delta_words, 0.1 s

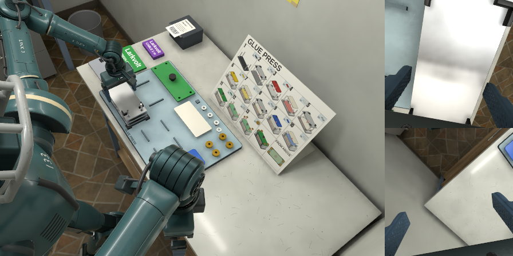R -4 617 195, 0 100 0, -7 0 100, 110. L -233 983 799, 0 100 0, -83 0 -56, 96. Base. Camera 1054, 3 84 55, 100 -4 0

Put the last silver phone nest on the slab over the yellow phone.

R right 0 L right 0 tipaway 0 open 5 B500500500
